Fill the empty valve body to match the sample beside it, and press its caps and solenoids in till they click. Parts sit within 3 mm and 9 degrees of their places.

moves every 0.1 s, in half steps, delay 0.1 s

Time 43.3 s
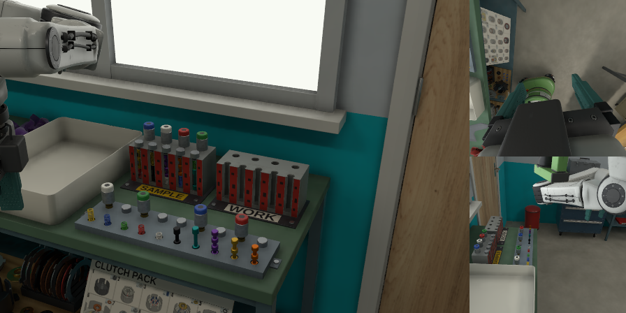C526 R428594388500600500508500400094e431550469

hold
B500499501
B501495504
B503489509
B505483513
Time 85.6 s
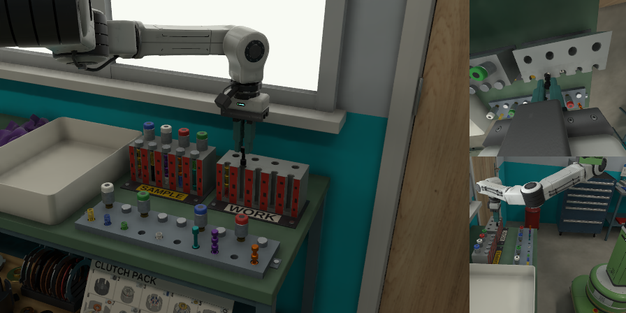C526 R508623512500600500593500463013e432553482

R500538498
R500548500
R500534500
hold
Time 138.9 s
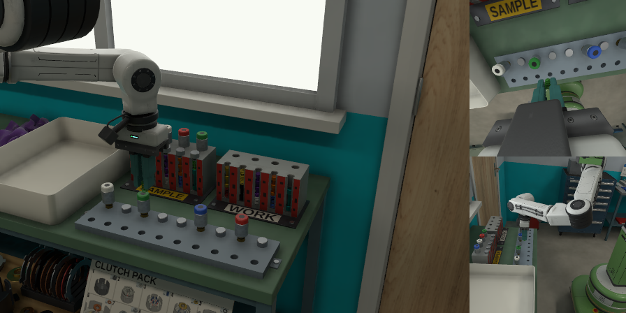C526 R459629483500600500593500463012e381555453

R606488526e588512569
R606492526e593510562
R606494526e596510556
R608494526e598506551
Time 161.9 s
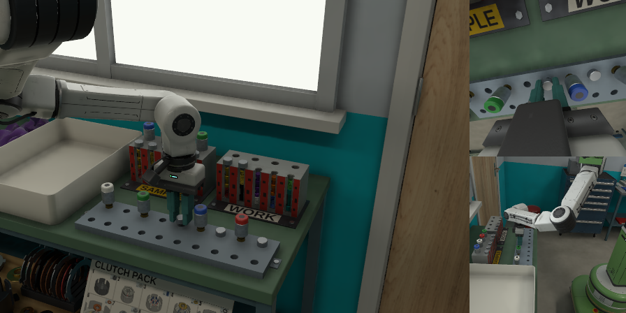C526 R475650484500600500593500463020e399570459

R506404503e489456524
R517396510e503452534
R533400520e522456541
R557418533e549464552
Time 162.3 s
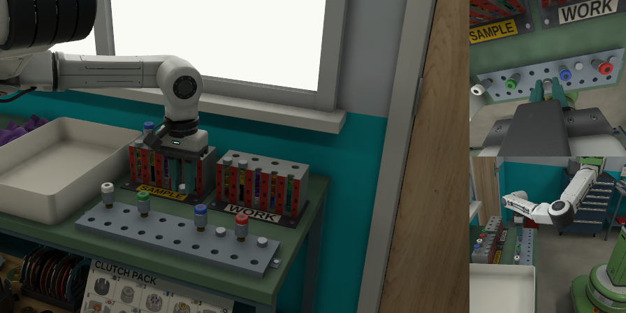C526 R477630485500600500593500463020e397562463

R575440544e570472555
R588466553e588484553
R594486556e595490546
R596500556e600494539
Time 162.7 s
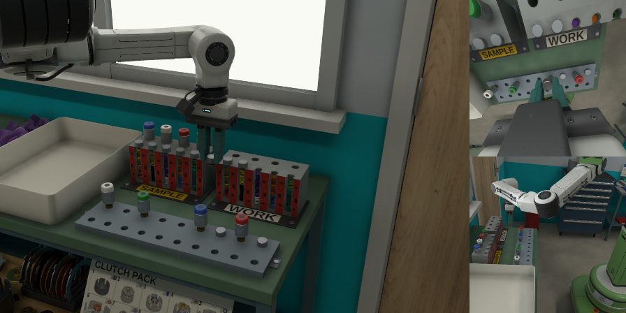C526 R493619495500600500593500463020e411556474

R594506556e601494533
R588516553e596498523
R577524546e587500515
R546532528
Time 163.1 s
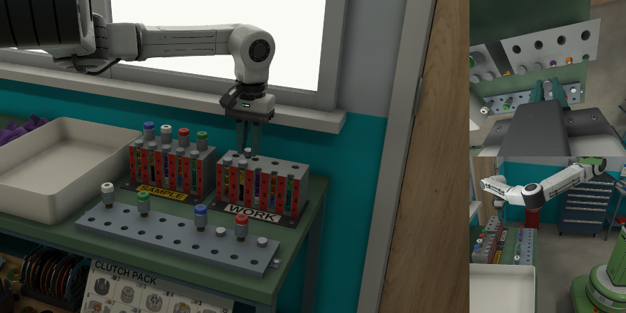C526 R512621506500600499593500463020e432555481

R520536513
R503528504
R500516500
R498506500
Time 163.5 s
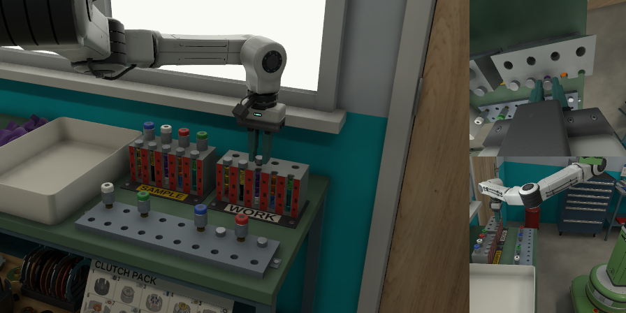C526 R517627509500600500593500463020e440557481

hold
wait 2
R500502500
R500506500
R500514500
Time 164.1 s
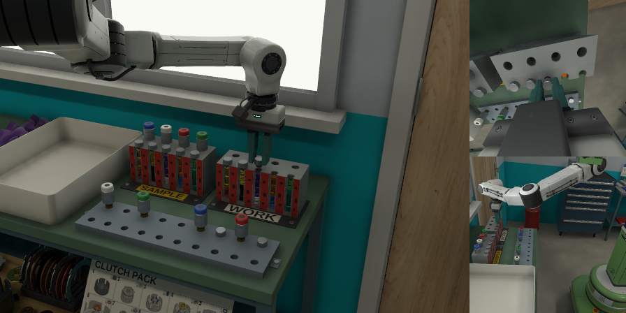C526 R517628509500600500593500463020e440558481

R500520498
R500516498
R500510500
R500514502
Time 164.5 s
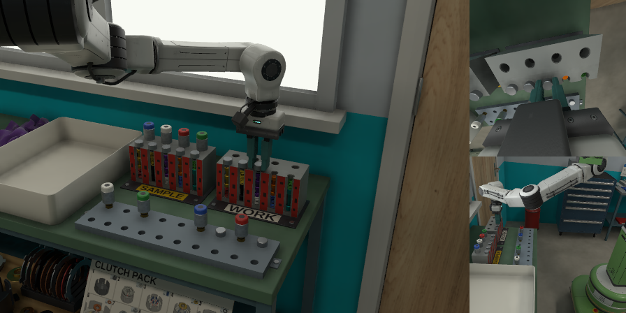C526 R517631509500600500593500463020e440559481

R500524500
R500526500
hold
hold
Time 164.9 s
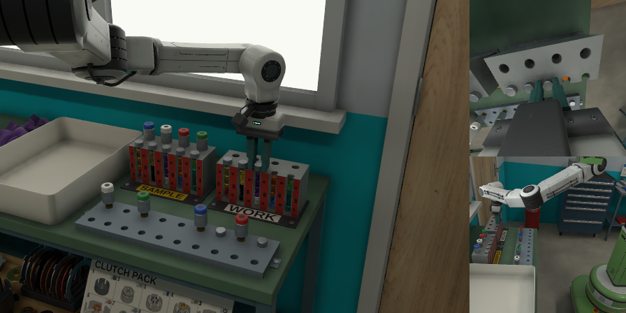C526 R517632509500600500593500463021e440560480

hold
R500510500
R500502500500500500510
R500500500500500500507
hold
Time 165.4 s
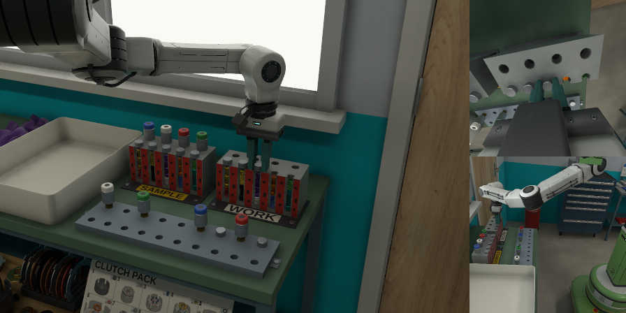C526 R517632509500600500593500462020e440560480

hold
hold
hold
R500494498
R500476498
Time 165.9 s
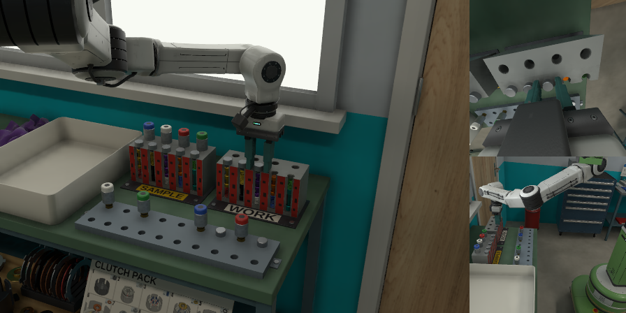C526 R517632509500600500593500462030e440560480

R497454496e487474510
R487432480e473466512
R474428459
R459456435
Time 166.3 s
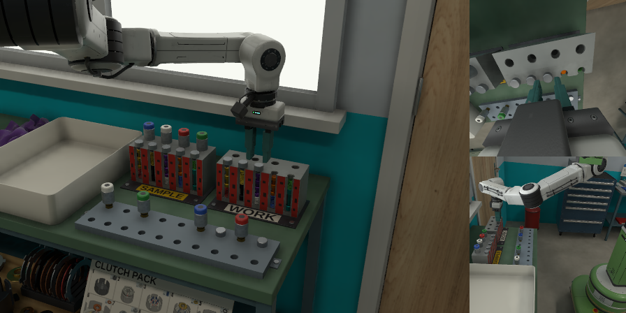C526 R516624507500600500593500463027e437556482

R448494416
R445526408e434526475
R448544410
R453560420
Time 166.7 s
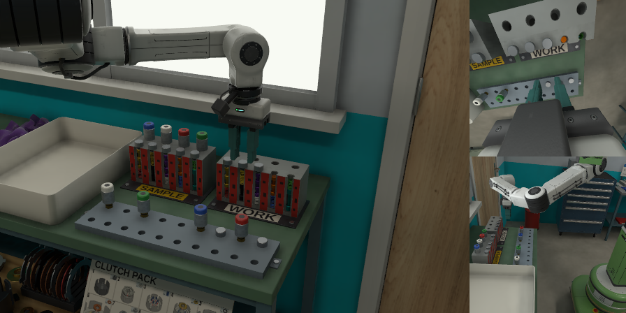C526 R505621489500600501593500463027e421559477

R458574431
R471584451e475542467
R482586468e488538473
R490572483e497530480
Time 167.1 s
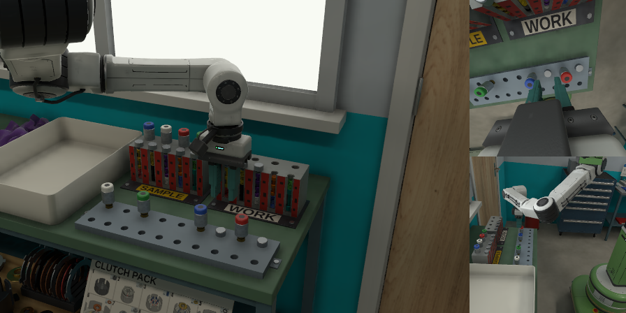C526 R497637477500600500593500463027e415568470

R495550493
R500528500
R502514500
R500506500
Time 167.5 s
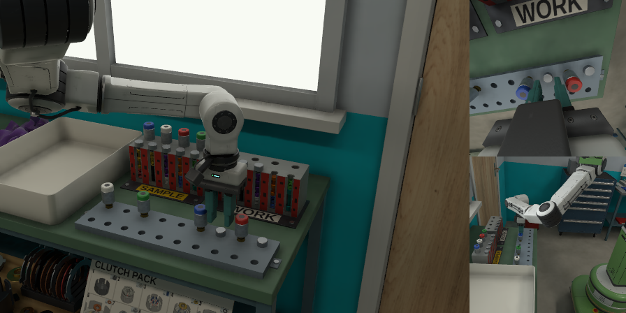C526 R496647475500600500593500463027e415572468

hold
hold
hold
R500508500
R500516500
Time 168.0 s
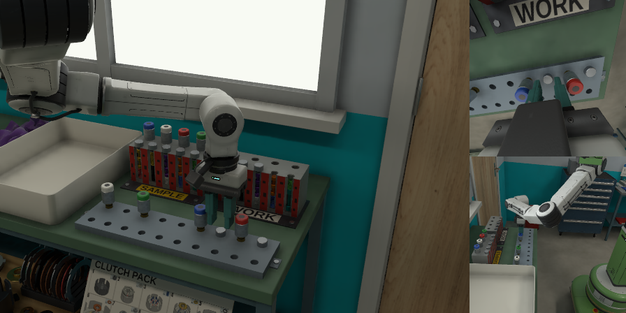C526 R496647475500600500593500463027e415572468

R500526500
R500528500
R500520500
hold
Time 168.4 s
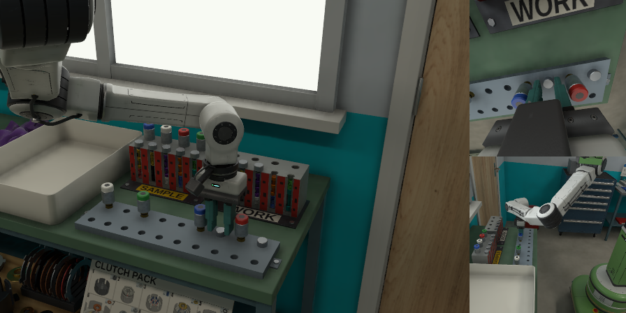C526 R496652475500600500593500462027e416574467

hold
R500498500500500500483
hold
hold
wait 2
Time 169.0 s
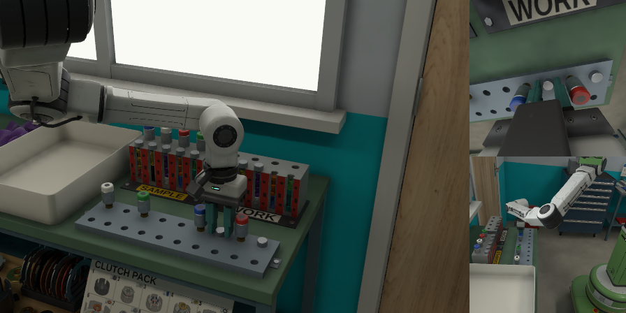C526 R496653475500600500593500462022e416574466

hold
R500496500
R500478500
R500452500
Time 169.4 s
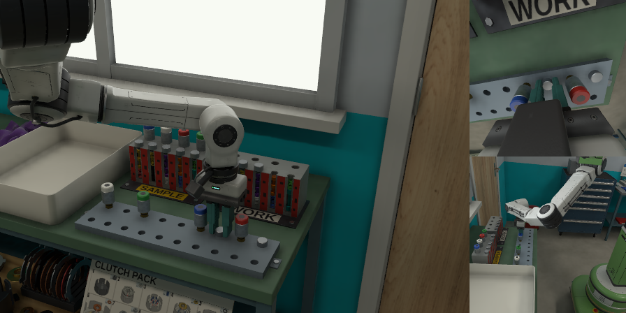C526 R496652475500600500593500462020e416574466

R502424502e493466521
R507406507e500456528
R521400521e515454534
R537408537e533456538
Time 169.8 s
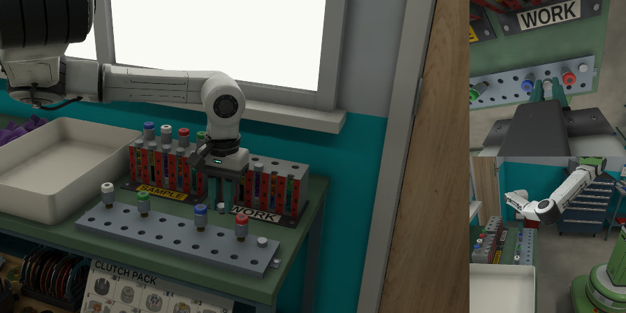C526 R497636477500600500593500463020e415568470

R556432555e556462539
R568458570e571470535
R575480577e581478529
R577492578e584482523
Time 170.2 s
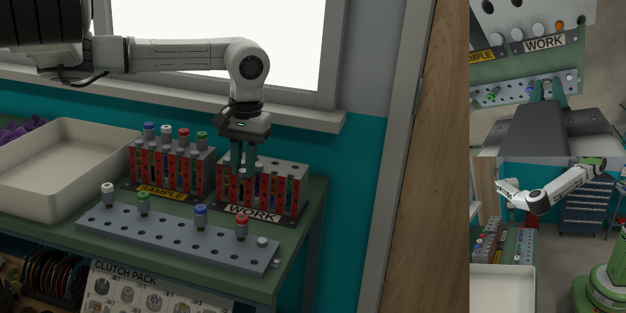C526 R509623489500600499593500462020e426560478

R575500575e583486517
R566506568e578488512
R543516547
R522526525
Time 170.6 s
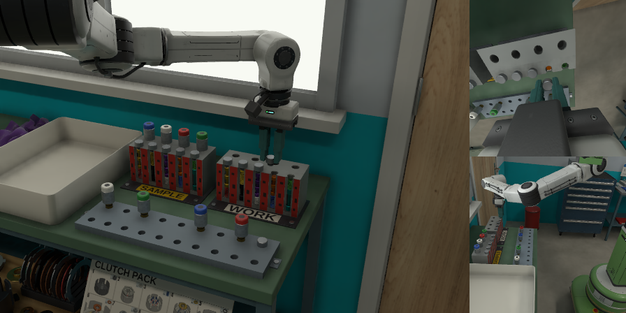C526 R525624504500600499593500462020e446556482

R507524509
R500516502
hold
hold
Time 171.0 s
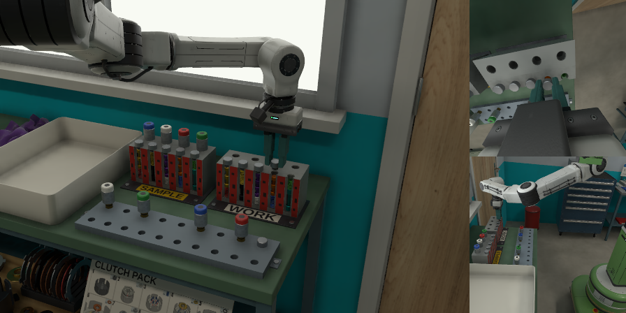C526 R526628506500600500593500462020e447558481

hold
R500502498
R500508498
R500516498
R500520500
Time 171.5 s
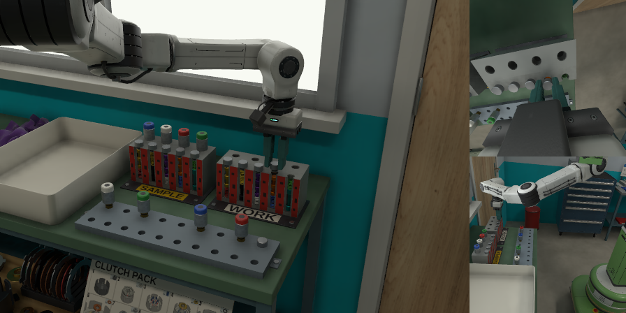C526 R525629505500600500593500462020e447558481

R500514500
R500508500
R500514500
R500526498
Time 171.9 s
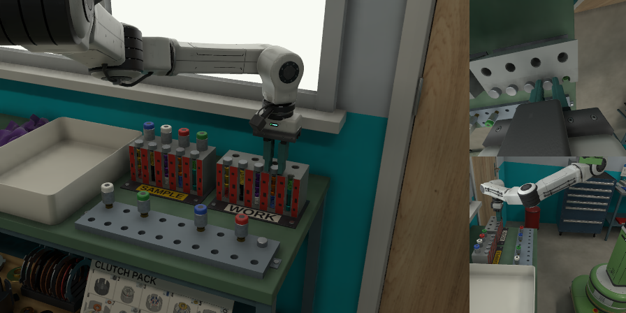C526 R526631505500600500593500462020e448560481

R498526498
hold
R498522498
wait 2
R500510498
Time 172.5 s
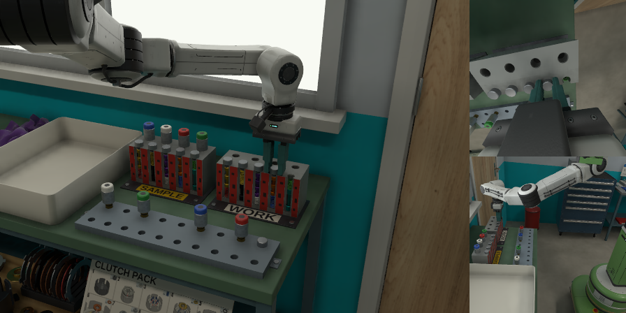C526 R526632505500600500593500462020e448560480

R500502498500498500510
R500500498500498500507
hold
hold
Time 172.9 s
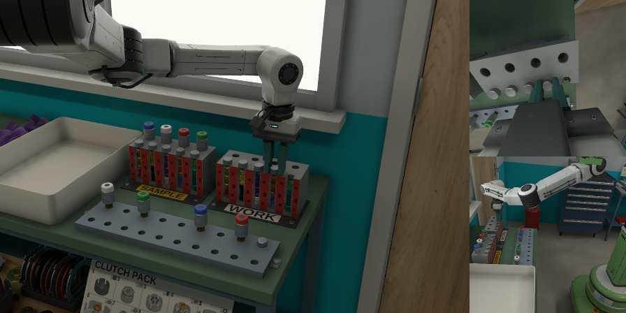C526 R526632505500600500593500463024e447560480

R500494500
R500476500e499482508
R499452496
R495432476
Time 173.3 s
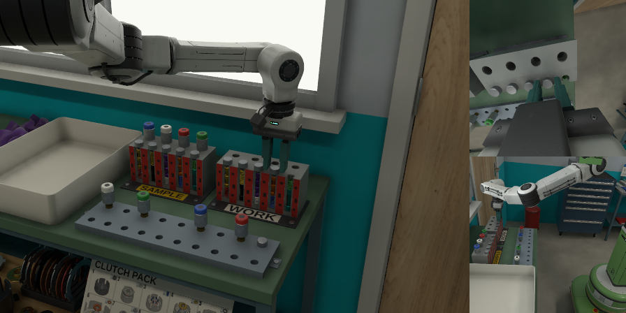C526 R526629505500600500593500463027e447559481

R490428453
R486456425
R481494404e469512494
R480528394e472530486
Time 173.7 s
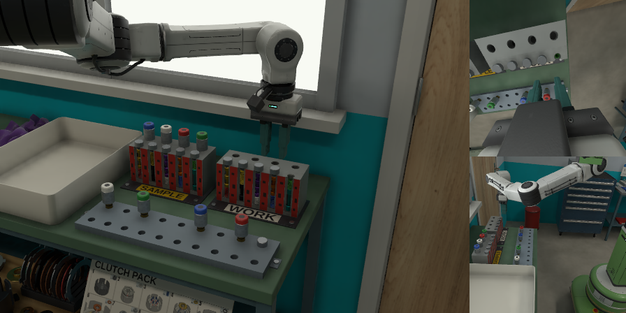C526 R523618494500600501593500463027e442556482

R478542398e477536481
R481560408e483546476
R485574421e489548475
R488586443e494550473
